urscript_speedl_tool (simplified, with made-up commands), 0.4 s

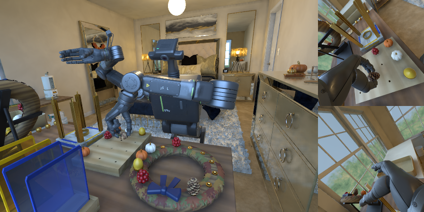R -387 -39 749, -33 18 -93, -94 -15 30, 96, tips 15 -12 123, 21 106 124, 4 106 125, -13 107 122, -28 104 102. L -157 274 583, 15 99 -4, 96 -16 -23, 26, tips 15 -23 124, 24 -62 125, 6 -67 125, -11 -43 56, -22 -42 51. Base. Camera 357, -1 27 96, 100 4 0

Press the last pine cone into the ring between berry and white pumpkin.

right: speedl(in_tool([0.000, 0.000, 0.000, 0.00, 0.00, 0.00]), a=5)
right: rq_move(0)
right: set_thumb([0.000, 0.000, 0.000])
right: set_index([0.000, 0.000, 0.000])
right: set_middle([0.000, 0.000, 0.000])
right: set_ring([0.000, 0.000, 0.000])
right: set_little([0.000, 0.000, 0.000])
left: speedl(in_tool([0.001, -0.004, 0.018, 0.00, 0.00, 0.01]), a=5)
left: rq_move(223)
left: set_thumb([0.000, 0.000, 0.000])
left: set_index([0.000, 0.000, 0.000])
left: set_middle([0.000, 0.000, 0.000])
left: set_ring([0.000, 0.000, 0.000])
left: set_little([0.000, 0.000, 0.000])
set_base([0.000, 0.000, 0.000])
